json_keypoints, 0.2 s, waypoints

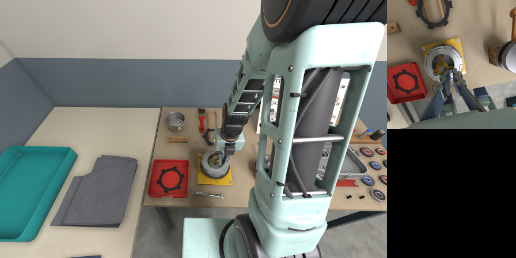R 345 22 122, 0 0 -100, 3 -100 0, 9. Base. Camera -3 137 752, 63 1 -77, 2 -100 0
{"arm": {"points": [344.8, 22.1, 241.7, 344.5, 36.3, 121.7, 345.5, 7.2, 121.8]}, "base": [0.0, 0.0, 0.000]}

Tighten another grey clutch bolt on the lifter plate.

{"arm": {"points": [346.1, 18.5, 241.7, 337.8, 35.0, 121.8, 353.4, 2.3, 121.7]}}
